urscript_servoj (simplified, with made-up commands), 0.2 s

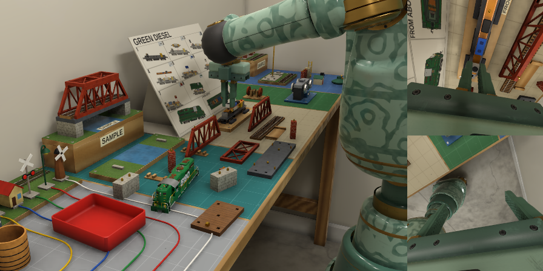R joints 22 128 -17 128 147 -85 46, 296 -415 292, 0 0 -100, 0 -100 0, 110. L joints 75 8 -79 71 104 -109 22, 513 14 67, 0 -1 -100, -96 -26 0, 12. Torso joints 369. Base. Camera -243 1011 421, 61 -71 -34, -76 -65 0
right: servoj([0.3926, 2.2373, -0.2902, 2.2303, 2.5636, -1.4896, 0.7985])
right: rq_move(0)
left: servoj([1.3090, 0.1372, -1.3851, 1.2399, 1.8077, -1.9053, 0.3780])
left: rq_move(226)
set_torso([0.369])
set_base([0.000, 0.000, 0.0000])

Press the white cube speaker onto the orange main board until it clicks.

left: servoj([1.2977, 0.1399, -1.3827, 1.2416, 1.7874, -1.8892, 0.3592])
left: rq_move(254)
set_base([0.000, 0.000, -0.0002])
